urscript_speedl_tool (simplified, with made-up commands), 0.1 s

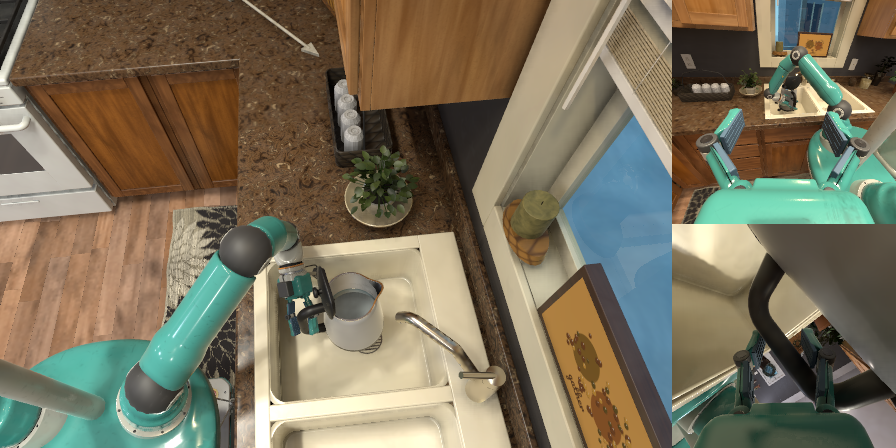R -100 1075 337, 20 50 -84, 80 -57 -15, 50. L -696 690 479, 100 7 -6, -6 -1 -100, 96. Camera 2009, -2 86 51, 100 2 0

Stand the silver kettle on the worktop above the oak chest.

right: speedl(in_tool([-0.122, 0.110, -0.103, -0.20, 0.16, -0.14]), a=5)
right: rq_move(146)
left: speedl(in_tool([0.000, 0.000, 0.000, 0.00, 0.00, 0.00]), a=5)
left: rq_move(0)
